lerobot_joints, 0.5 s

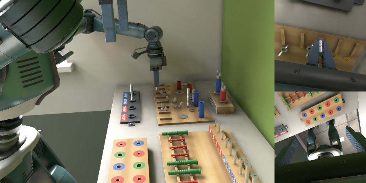R joints 113 20 -68 97 -62 115 -92, 349 -50 1229, 0 0 -100, 0 -100 0, 110. L joints 77 92 -88 102 88 -79 19, 354 504 909, 1 0 -100, -14 99 0, 8. Torso joints 401. Base. Camera 512 -681 1333, -19 92 -36, 98 18 -7
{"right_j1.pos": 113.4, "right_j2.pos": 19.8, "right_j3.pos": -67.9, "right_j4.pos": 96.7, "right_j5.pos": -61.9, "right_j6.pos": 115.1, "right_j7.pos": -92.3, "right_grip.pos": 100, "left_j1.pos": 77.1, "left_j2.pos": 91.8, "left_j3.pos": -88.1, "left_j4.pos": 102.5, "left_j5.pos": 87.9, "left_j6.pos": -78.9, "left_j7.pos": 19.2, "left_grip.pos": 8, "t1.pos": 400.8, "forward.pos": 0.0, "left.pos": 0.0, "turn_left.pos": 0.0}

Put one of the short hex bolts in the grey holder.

{"right_j1.pos": 113.4, "right_j2.pos": 19.8, "right_j3.pos": -67.9, "right_j4.pos": 96.7, "right_j5.pos": -61.9, "right_j6.pos": 115.1, "right_j7.pos": -92.3, "right_grip.pos": 100, "left_j1.pos": 75.3, "left_j2.pos": 95.2, "left_j3.pos": -85.9, "left_j4.pos": 125.4, "left_j5.pos": 84.8, "left_j6.pos": -80.6, "left_j7.pos": 24.5, "left_grip.pos": 0, "t1.pos": 400.8, "forward.pos": -0.3, "left.pos": -0.1, "turn_left.pos": 0.0}
